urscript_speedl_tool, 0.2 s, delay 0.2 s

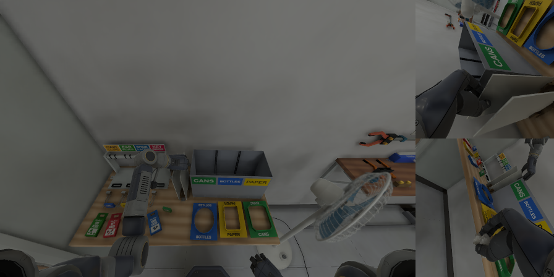R 210 806 74, 0 90 44, -79 -27 55, 14, tips 16 27 125, 21 55 126, 4 57 126, -13 51 123, -28 51 109. L -135 617 449, 0 86 51, -100 0 0, 0, tips 14 -41 124, 18 -53 124, 3 -53 125, -12 -53 122, -28 -51 109. Base. Head 0 42. Camera 1648, 0 67 74, 100 0 0

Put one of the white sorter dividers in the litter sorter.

speedl(in_tool([0.000, 0.000, 0.000, 0.00, 0.00, 0.00]), a=5) # right
rq_move(255) # right
set_thumb([0.000, 0.000, 0.000]) # right
set_index([0.000, 0.000, 0.000]) # right
set_middle([0.000, 0.000, 0.000]) # right
set_ring([0.000, 0.000, 0.000]) # right
set_little([0.000, 0.000, 0.000]) # right
speedl(in_tool([-0.115, -0.005, -0.191, 0.05, 0.00, 0.10]), a=5) # left
rq_move(255) # left
set_thumb([-0.002, 0.004, 0.006]) # left
set_index([-0.003, 0.012, -0.010]) # left
set_middle([0.000, 0.000, 0.000]) # left
set_ring([0.000, 0.000, 0.000]) # left
set_little([0.000, 0.000, 0.000]) # left
set_base([0.000, 0.000, 0.00])
set_head([0.00, 0.00])
